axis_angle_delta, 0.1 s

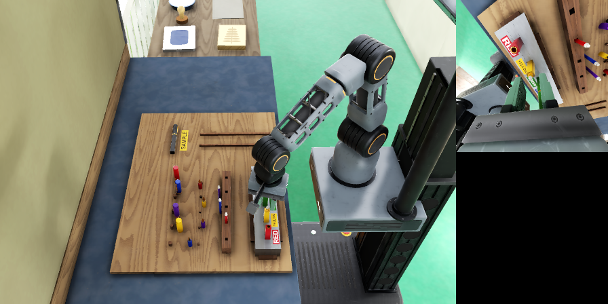R 367 234 141, 0 0 -100, 96 -28 0, 27. Base. Camera 466 934 1088, 0 -68 -73, -100 0 -1

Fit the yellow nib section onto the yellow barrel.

position: 2.5 -1.1 2.4; rotation: 0.00 0.00 1.00 12.0
base: 0.0 0.0 0.0
